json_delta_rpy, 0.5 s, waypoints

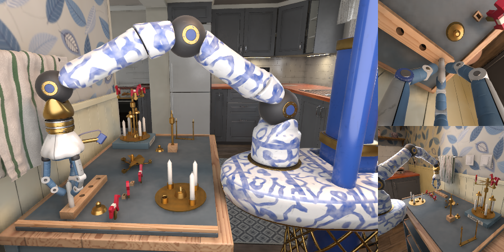R 628 157 903, 1 0 -100, -9 100 0, 15, tips 0 -15 147, 15 9 147, -13 7 147. Camera 321 668 1191, 1 -97 -25, -100 -1 -1

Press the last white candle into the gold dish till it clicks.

{"arm": {"position": {"x": -0.9, "y": 0.4, "z": 5.7}, "grip": 0.00, "thumb": {"thumb_x": 0.0, "thumb_y": 8.8, "thumb_z": -2.9}, "index": {"index_x": -9.5, "index_y": -5.5, "index_z": -4.3}, "middle": {"middle_x": 10.6, "middle_y": -6.0, "middle_z": -4.6}}}
